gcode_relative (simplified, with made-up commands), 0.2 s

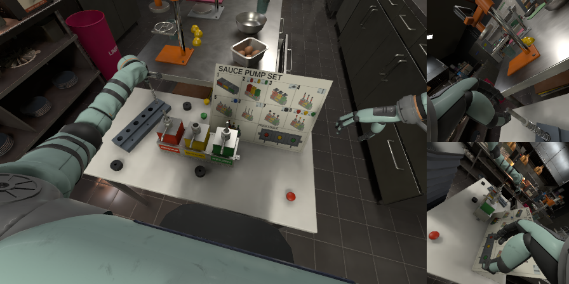R 440 -299 287, 0 0 -100, 26 97 0, 44, tips 12 11 105, 18 67 106, 3 67 106. L 638 463 197, 25 14 -96, -83 -48 -29, 25, tips 13 -20 104, 20 -58 105, 5 -58 105. Base. Head 14 57. Camera 69 16 704, 51 13 -85, 24 -97 0

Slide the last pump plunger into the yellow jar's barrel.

T1 G91 G1 X0.0 Y0.0 Z0.0 A0.0 B0.0 C0.0 S44.2
T2 G91 G1 X-0.2 Y0.1 Z-20.4 A0.0 B0.0 C0.0 S17.8
T2 M100 (thumb) 0.1 -2.0 0.0
T2 M100 (index) 0.0 3.0 0.0
T2 M100 (middle) 0.0 3.0 0.0
